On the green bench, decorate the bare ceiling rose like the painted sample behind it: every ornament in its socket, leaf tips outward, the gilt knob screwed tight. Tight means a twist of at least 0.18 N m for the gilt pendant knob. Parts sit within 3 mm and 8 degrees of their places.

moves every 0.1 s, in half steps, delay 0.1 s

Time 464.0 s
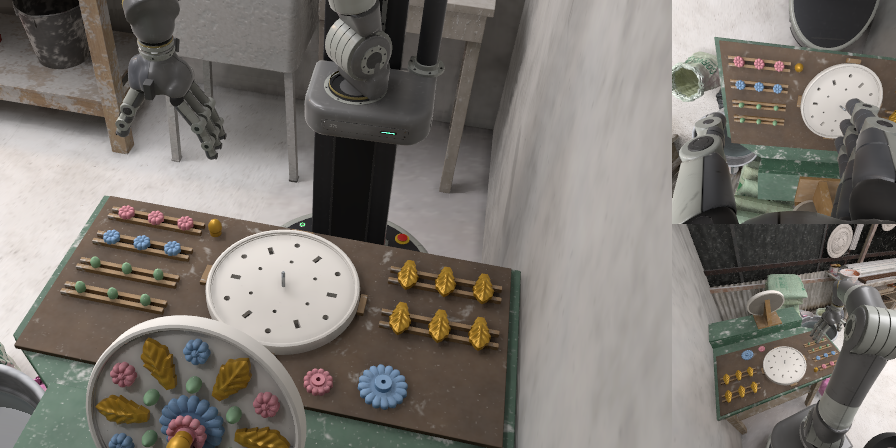C545 R429714524500600500599500484152t500408676i530590678m500590678r470590678e499621590

hold
Ri500503499r500503499
Ri500513494r500513494
Ri500520490r500520490
Ri500528483r500528483
Ri500522485r500522485
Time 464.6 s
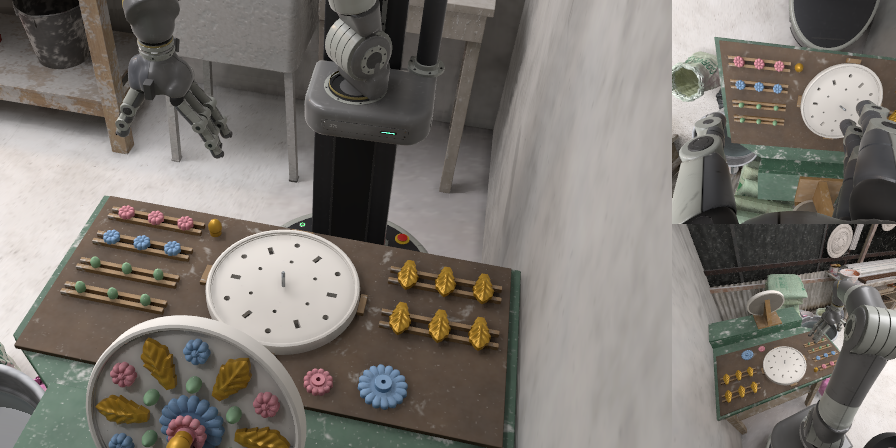C545 R429714524500600500599500484152t500407676i530615665m500590678r470615665e499621590

Ri500512491r500512491
Ri500506495r500506495
hold
Rt500501500m500499500
R500496500t500509500i500502498m500491500r500502498
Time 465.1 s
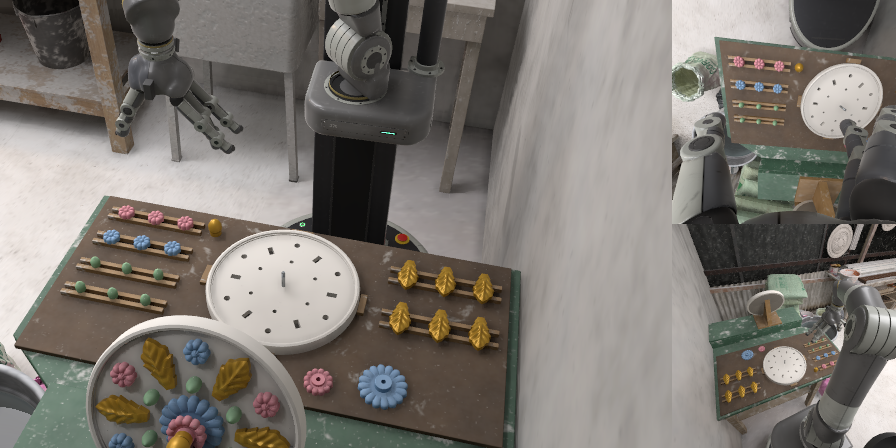C545 R429714524500600500599500484152t500408676i530623659m500589678r470623659e499621590

R500490500t500512500m500488500
R502476499t500511499m500489499
R503462496500504500500t500509499m500490499
R505454479496516500500t500507500m500489500
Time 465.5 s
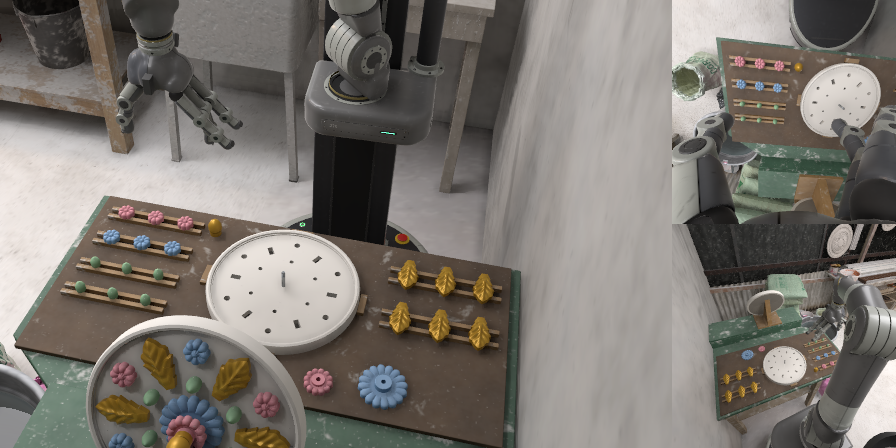C545 R430709523500600500598500483131t500421676i530622659m500575678r470622659e500621591

R510450456491532500500t500507500m500495500
R517450431487548500500t500507500m500495500
R522452411481562499500t500507500m500496500
R524454401478572496500t500498500i500502498m500494500r500502498
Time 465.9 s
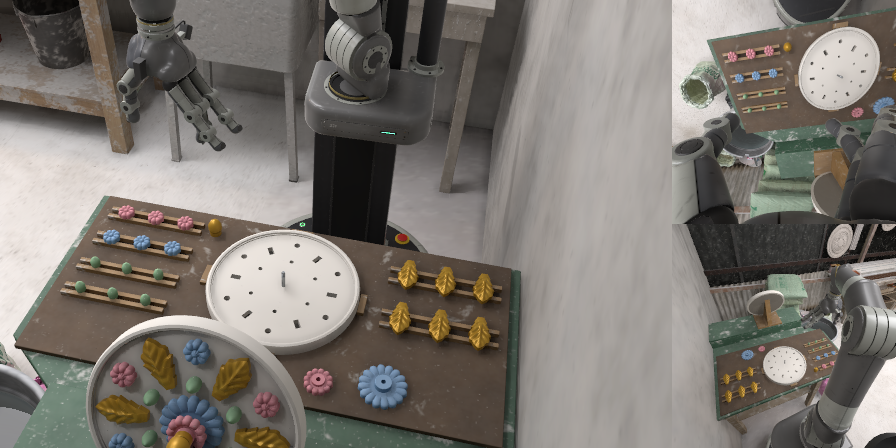C545 R433698508498599490586497449116t500429676i530622659m500568678r470622659e500621589

R524454398477574495500t500507502i500499501m500481501r500499501
R526454397477572492500t500502499i500503498m500499500r500503498
R528452396475572488500t500504499m500504500
R525452395472572486500
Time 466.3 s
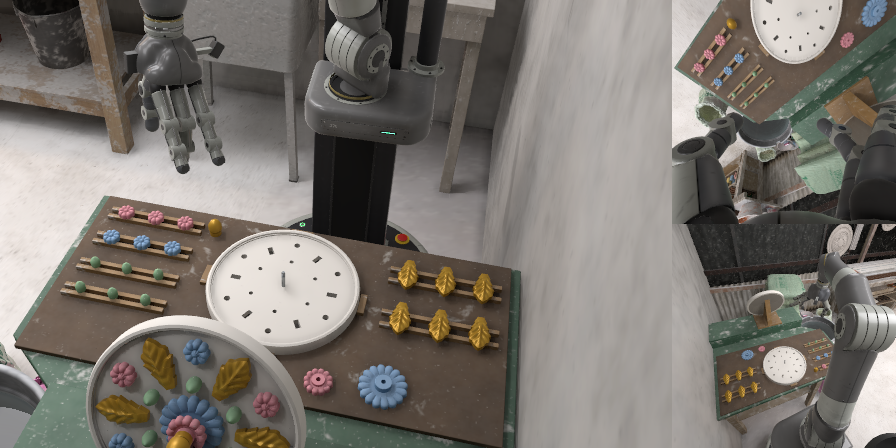C545 R439687485494597476543481412106t500432676i530623659m500561679r470623659e500623583

R523454396471570484500
R523454396472570481500
R525454395471568477500
R527454394471568475500
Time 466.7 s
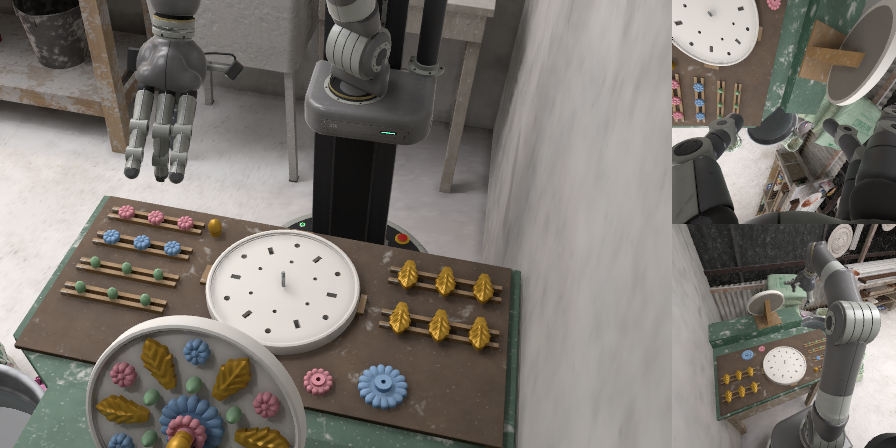C545 R444676461491592461488460409110t500432676i530624658m500565678r470624658e499626574

R525460395470566473500
R525468395468564470500
R523480396467564468500
R523494396466562466500
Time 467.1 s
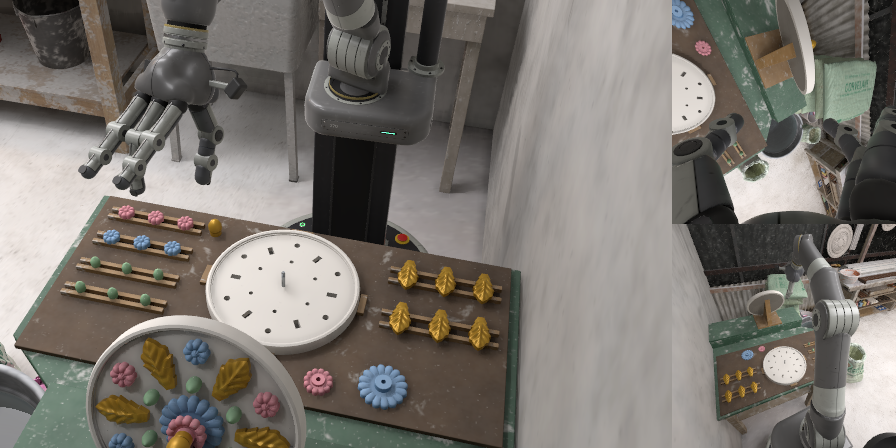C545 R449669438487584447436452440110t500432676i530624658m500565678r470624658e499631563

R525500395467560464500
R524502394466558462500
R523504392464556458500
R526504393464556454500
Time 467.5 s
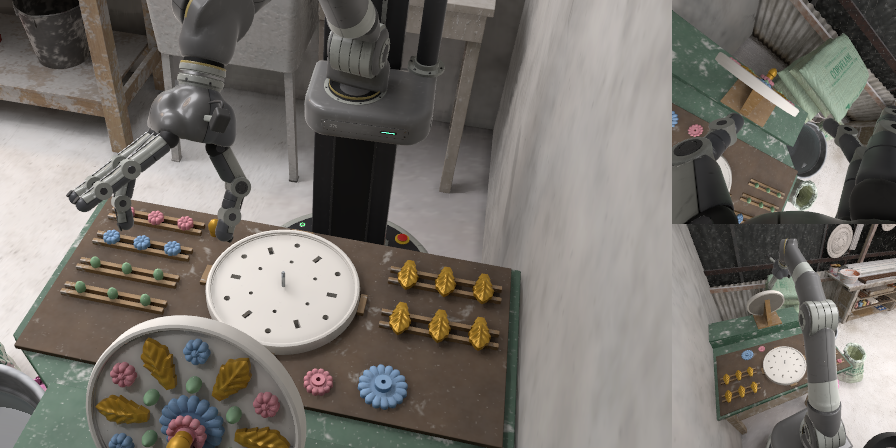C545 R455669414484573434406468488110t500432676i530624658m500565678r470624658e501638550

R524502401465550457500
R520502414470540462500
R511500441479526473500
R503500469486514487500
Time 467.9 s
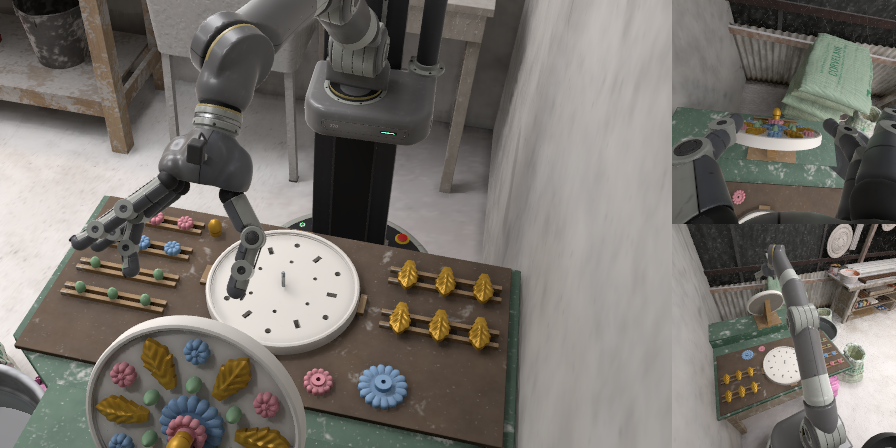C545 R459669396482564426402497522110t500432676i530624658m500565678r470624658e503648538

R502500487493506495500
hold
hold
R497500499
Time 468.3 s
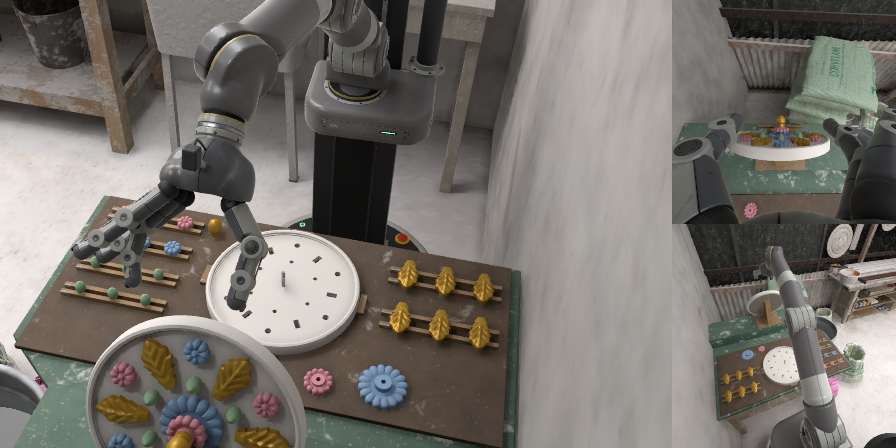C545 R460669394481563424403500524110t500432676i530624658m500565678r470624658e503649538

hold
Rt500502500m500498500
R504500503t500511500m500490500
R511500508504502500500t500512500m500489500
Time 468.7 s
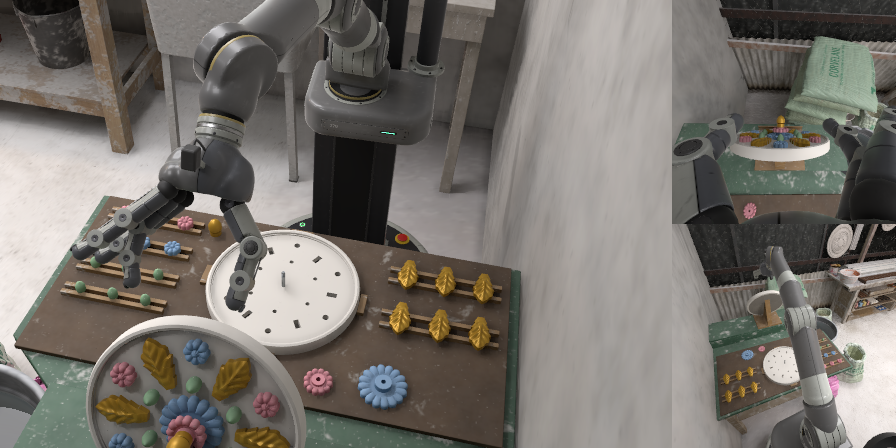C545 R460669394481563424403500524105t500435676i530624658m500563678r470624658e503648538

R532498521512506496500m500489500
R557498533519512494500t500506500m500488499
R579498546526516493500t500504500m500488495
R592504552531516490500t500505500m500488490
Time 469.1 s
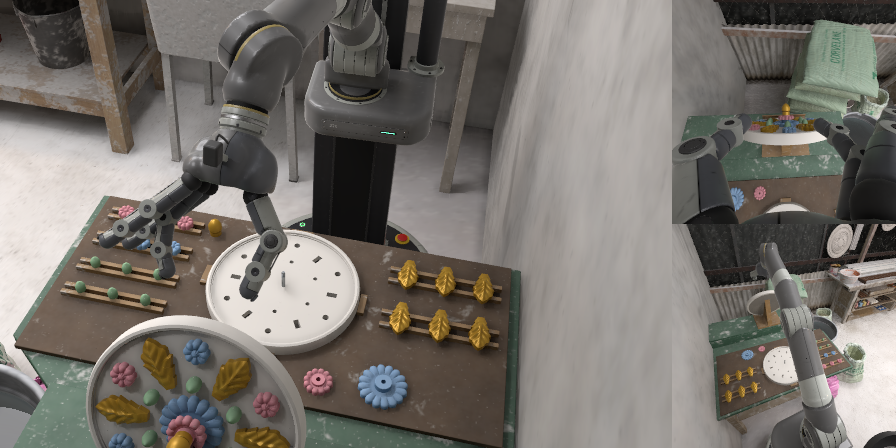C545 R471669401478572434405501532080t500444676i530624658m500547677r470624658e511646538

R597526557535518488500t500507500m500486484
R597550557535520488500t500511492m500489487
R597568557534518486500t500512489m500491492
R596580559534518484500t500512485m500498497
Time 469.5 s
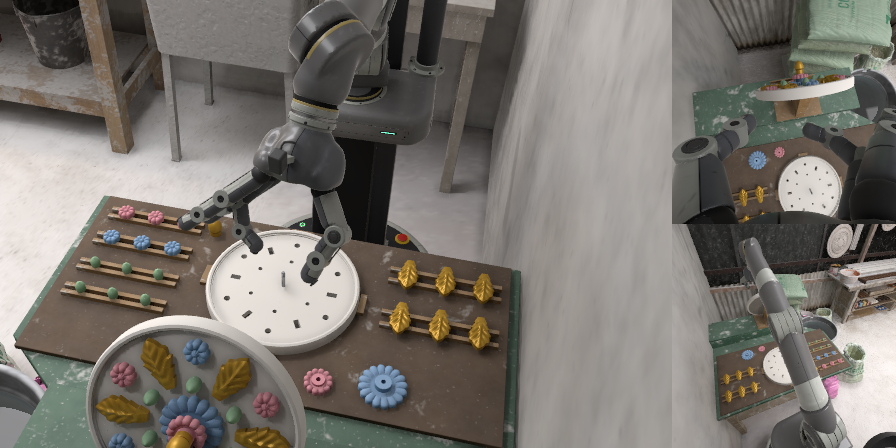C545 R493679414479587456411501545053t500455670i530624658m500532661r470624658e521646538

R594584560533518482500t500512487m500497499
R596586559533518482500t500509492
R595584558533518482500t500504499
R592586557531518481500t500498506i500499501m500491497r500499501
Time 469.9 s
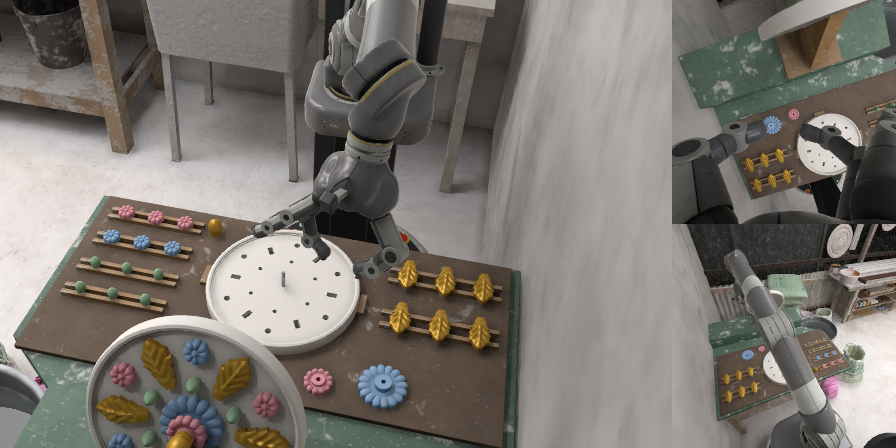C545 R514697427487597480418500557038t500468658i530624658m500529660r470624658e530646538

R586588554528518480500t500495503i500501499m500499500r500501499e514506497
R579586548524516480500t500499499m500501501e510506497
R553584535517510486500t500502496e509506495
R531586520511504492500t500503497e508508493
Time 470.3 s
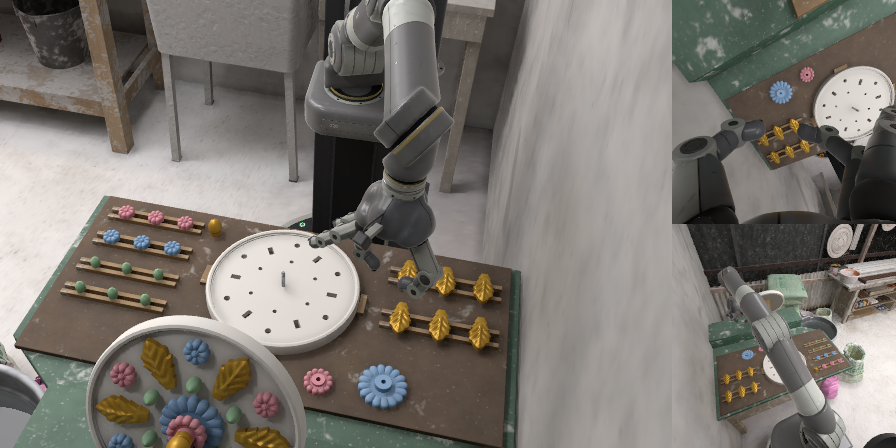C545 R530716437498600498425500567039t500466659i530623659m500528660r470623659e533647538

R514586508m500501500
R504584503t500502500i500502498r500502498
R501582502
R500582500
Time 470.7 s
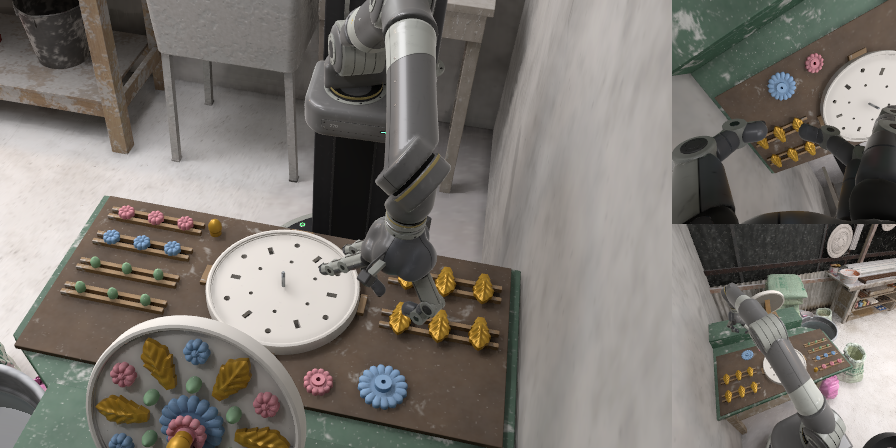C545 R532735438500600500426500567037t500468658i530623659m500529660r470623659e534649536

R500584500i500503497r500503497
R500582500
R498582501
R498582501
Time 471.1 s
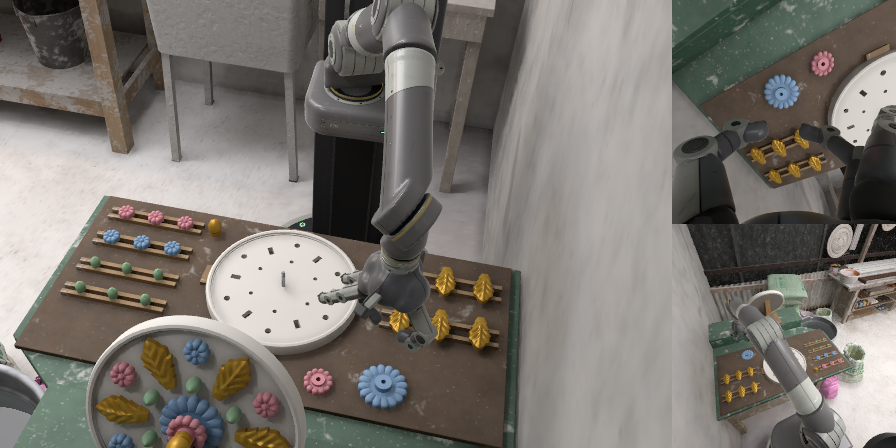C545 R532757438500600500426500567037t500468658i530622659m500529660r470622659e535654532

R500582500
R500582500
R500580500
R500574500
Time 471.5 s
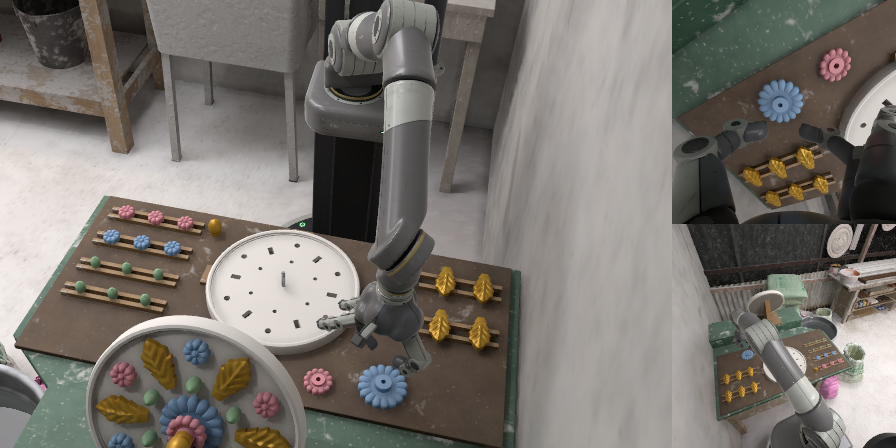C545 R532773438500600500426500567037t500468658i530622659m500529660r470622659e536661527

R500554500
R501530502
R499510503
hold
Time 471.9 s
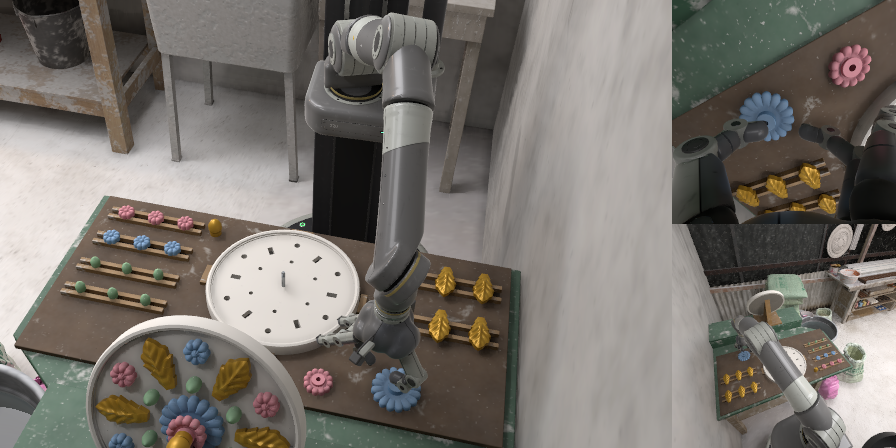C545 R532781439500600500426500567037t500468658i530622659m500529660r470622659e536664525

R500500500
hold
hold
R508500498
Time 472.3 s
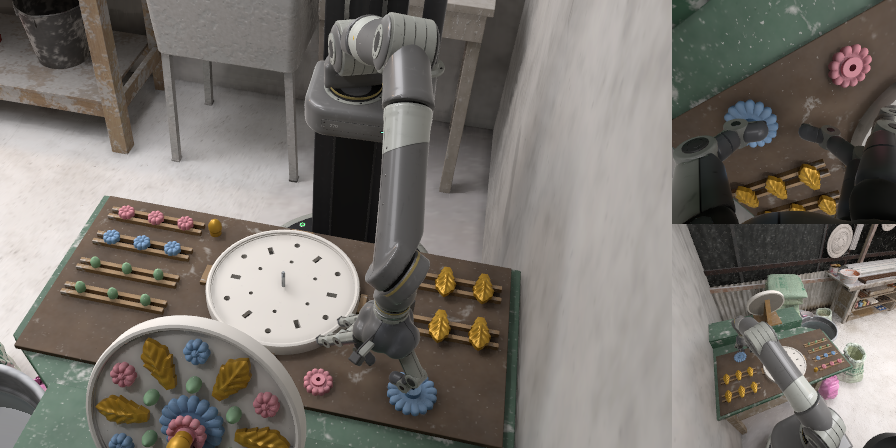C545 R532781439500600500426500567037t500468658i530622659m500529660r470622659e536664525

R519500494
R542500489
R562500485
R556498486500502500500
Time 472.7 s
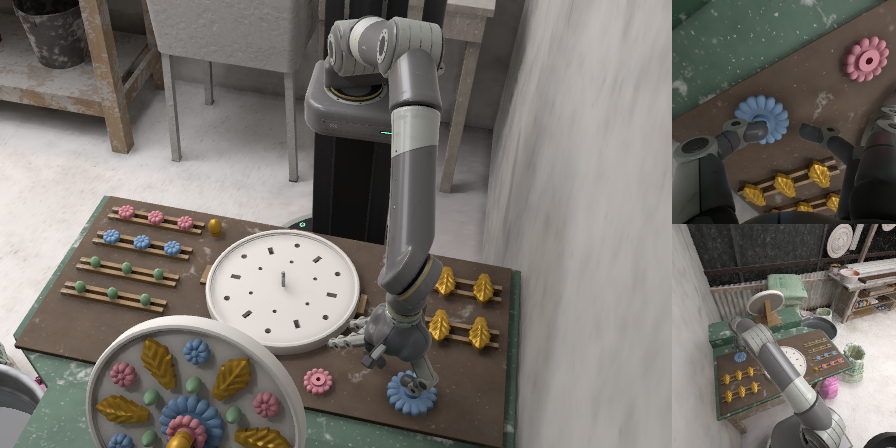C545 R541781436500600500426500567037t500468658i530622659m500529660r470622659e540667524

R535500493
R514500497
hold
hold
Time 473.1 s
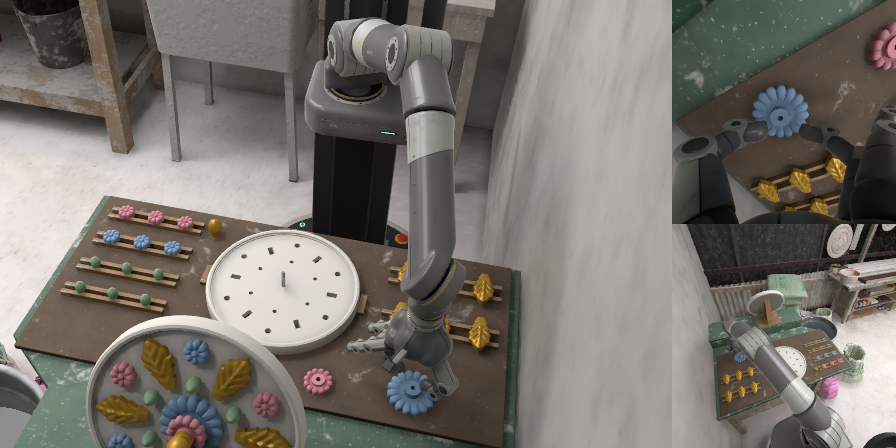C545 R546781435500600500426500567037t500468658i530622659m500529660r470622659e543669524

hold
R502508499
R504518498
R504526498
R502528499
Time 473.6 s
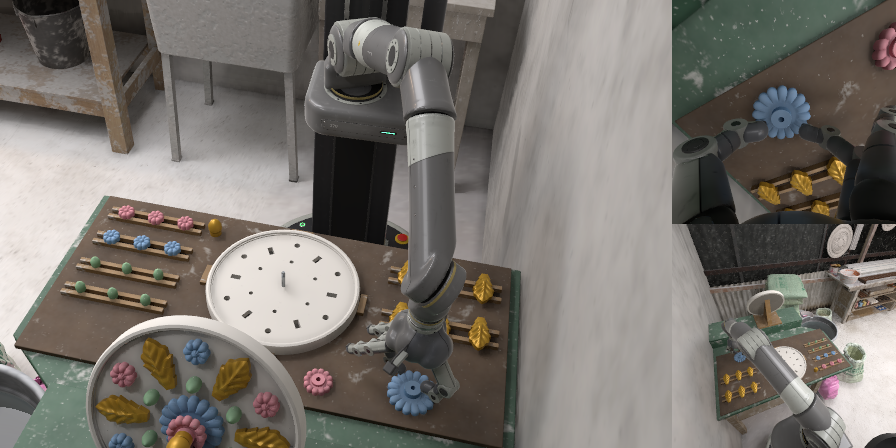C545 R546784435500600500426500567037t500468658i530622659m500529660r470622659e543671523

R500522500
R500516500
R500508500
hold
